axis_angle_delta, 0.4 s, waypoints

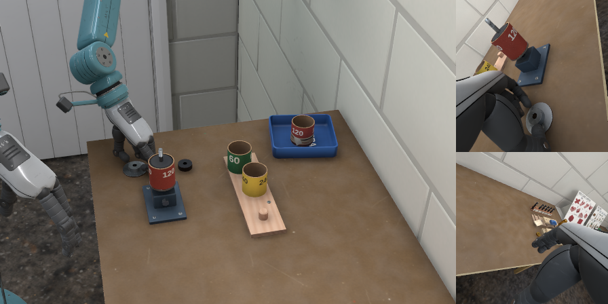R 566 -103 262, 0 0 -100, 100 0 0, 96, tips 15 -12 123, 21 106 124, 4 106 125. L 387 304 6, 0 0 -100, -100 7 0, 20, tips 17 -22 107, 17 -70 108, 6 -44 74. Base. Camera 1141 -562 916, -42 67 -61, 85 53 0

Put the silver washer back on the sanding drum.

right position: 0.1 0.0 0.0
left position: 0.0 0.0 -0.5; rotation: -0.23 -0.85 -0.48 0.1; gripper: 1.3; thumb: 0.1 -0.4 0.0; index: 0.1 0.8 0.0; middle: 0.0 0.0 0.0
base: 0.0 0.0 0.0
